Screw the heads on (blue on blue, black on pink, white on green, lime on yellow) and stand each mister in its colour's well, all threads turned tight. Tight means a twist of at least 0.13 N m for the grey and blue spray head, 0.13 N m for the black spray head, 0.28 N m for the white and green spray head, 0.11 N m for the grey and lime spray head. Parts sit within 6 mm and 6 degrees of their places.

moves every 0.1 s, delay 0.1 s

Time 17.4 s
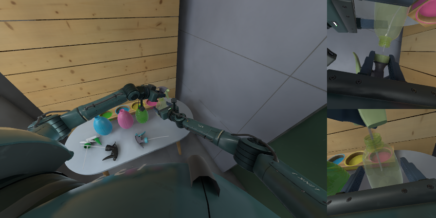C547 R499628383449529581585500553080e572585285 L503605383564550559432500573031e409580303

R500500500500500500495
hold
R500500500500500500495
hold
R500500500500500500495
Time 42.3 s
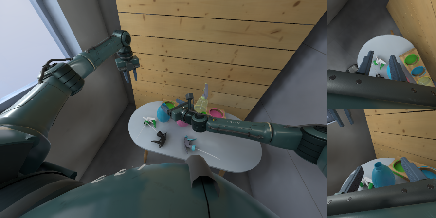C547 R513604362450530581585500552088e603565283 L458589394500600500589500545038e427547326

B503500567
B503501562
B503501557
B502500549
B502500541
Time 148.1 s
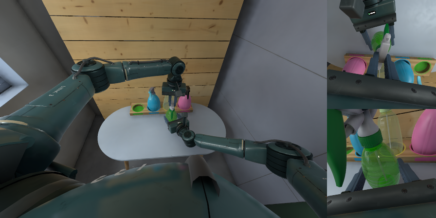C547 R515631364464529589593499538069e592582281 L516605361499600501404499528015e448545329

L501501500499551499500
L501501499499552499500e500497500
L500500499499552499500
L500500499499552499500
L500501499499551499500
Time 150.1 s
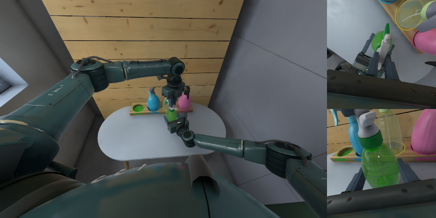C547 R515632364465530589593500537069e591582280 L517606361500600500579500561014e448545329

hold
R500500500500501500523
hold
hold
R500500500
hold
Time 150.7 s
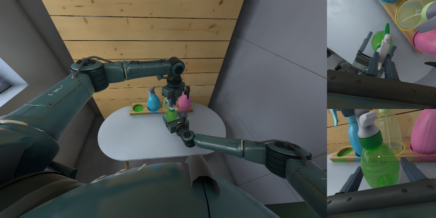C547 R515632364465529589593500536092e591582280 L517606361500600500578500562014e448545329

hold
hold
R501499497
R503498493
R506495486
R509493478
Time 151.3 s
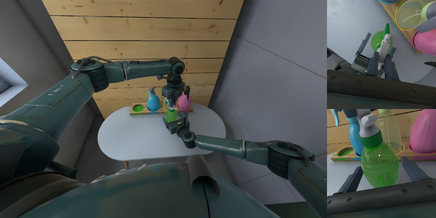C547 R517631361466530589593500536092e594582279 L517606361500600500578500562014e448545329

R512489472 L500498500
R513486468e526492488 L500494500
R513484469e525490489 L496489500
R511484474 L489486500
R508487480 L479485501
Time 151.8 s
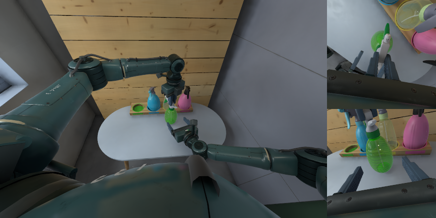C547 R523623345466530589593500536092e607578273 L514602361500600500578500562014e446543329

R505490487 L470486502
R502494494 L461491502
L455496502
R500499500 L451499503500502500500
L450500502500505500500
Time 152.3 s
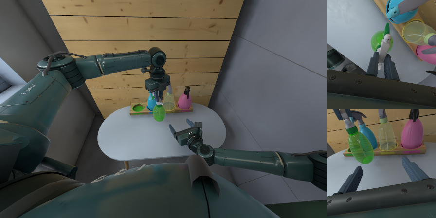C547 R525620341466530589593500536092e610577271 L493597362500600501579500561014e426542325

L452499506500510500500e464496486
L457499511500514500500
L463499519500518501500
L467500529500521501500
L473500535500522500500
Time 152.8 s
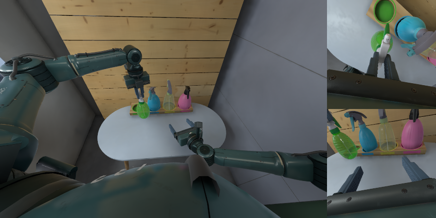C547 R525620341466530589593500536092e610577271 L470597370500600500593500536014e413541320

L476500539500522500500
L480500536500518500500
L484500529501513500500
L489500521501508500500
L494500513
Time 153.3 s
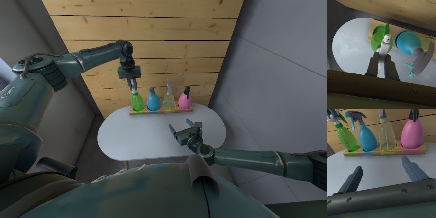C547 R525620341466530589593500536092e610577271 L460597387500600500600500508014e420541323

L497500507
hold
hold
hold
L500502499500501500500
L501505498
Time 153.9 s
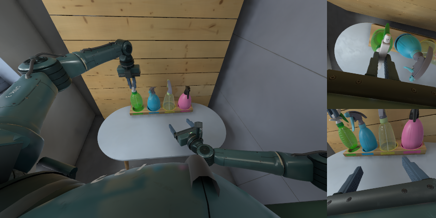C547 R525620341466530589593500536092e610577271 L459597389500600500600500507014e421542324

L501510498500500500500
L500513499
L500513499
L500511500e500502499
L500507500e501498501
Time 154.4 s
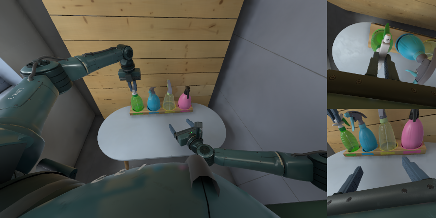C547 R525620341466530589593500536092e610577271 L459603388500600500600500507014e421544323

L500504500
L500502500
hold
hold
L500502500500500500512
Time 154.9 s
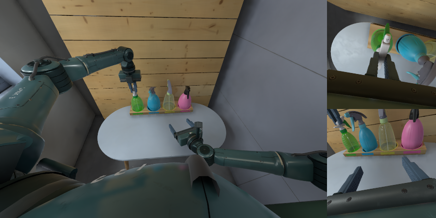C547 R525620341466530589593500536092e610577271 L459604388500600500600500507014e421543324

hold
hold
hold
L500499500500500500511
L500496500
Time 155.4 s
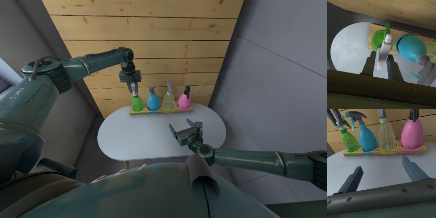C547 R525620341466530589593500536092e610577271 L459605388500600500600500507031e421544324

L500491499
L500484494
L500479487500500500540
L500477476500500500540
L499479465500500500536
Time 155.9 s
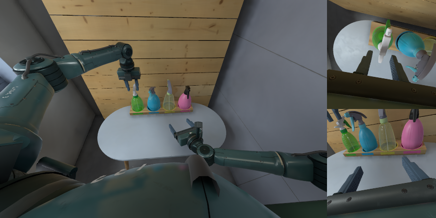C547 R525620341466530589593500536092e610577271 L459597384500600500600500507051e415540321

L499484453
L500489446
L500493448
L500494455e477496481
L500496467
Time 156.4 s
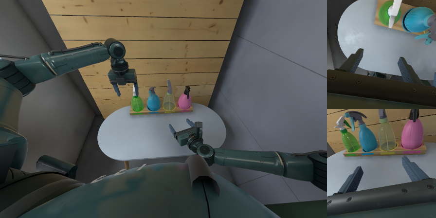C547 R525620341466530589593500536092e610577271 L459590359500600501600500507082e399538310

L500498479
L500500490
hold
hold
L500500500
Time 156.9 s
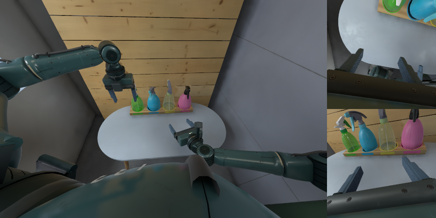C547 R525620341466530589593500536092e610577271 L459589351500600500600500507082e397538308

hold
hold
hold
hold
hold
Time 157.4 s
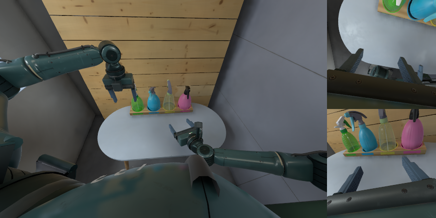C547 R525620341466530589593500536092e610577271 L459589351500600500600500507082e397538308

hold
hold
hold
hold
hold
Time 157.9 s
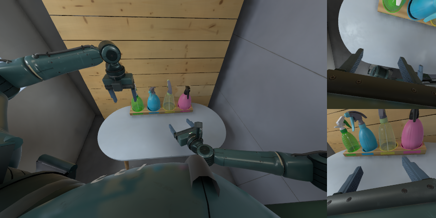C547 R525620341466530589593500536092e610577271 L459589351500600500600500507082e397538308

done
